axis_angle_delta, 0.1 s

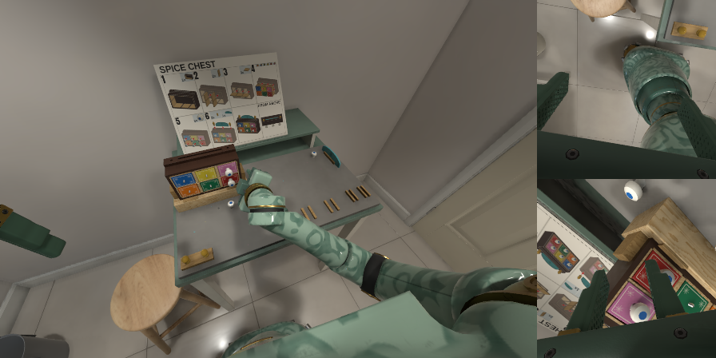R 529 -59 927, 89 7 -46, -42 53 -74, 38. L 307 275 1125, 0 0 -100, 0 -100 0, 110. Base. Head -16 48. Camera 152 -21 1346, 64 -18 -74, -27 -96 0

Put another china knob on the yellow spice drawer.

right position: 1.0 -2.1 -1.0; rotation: -0.47 0.84 0.28 17.7
left position: 0.0 0.0 0.0
base: 0.0 0.0 0.0
head: 0.2 0.0
